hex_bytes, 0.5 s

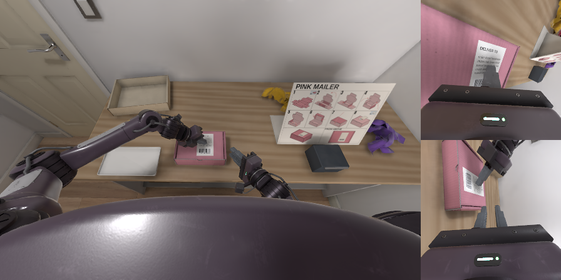R 90 530 246, -50 33 80, 0 -92 38, 18. L -31 615 343, 58 80 17, 78 -60 16, 0. Base. Head 0 60. Camera 1552, 0 87 50, 100 0 0

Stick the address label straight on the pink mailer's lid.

7DB83E7D1800800800D5C62275D813800800800FEF800800800800800
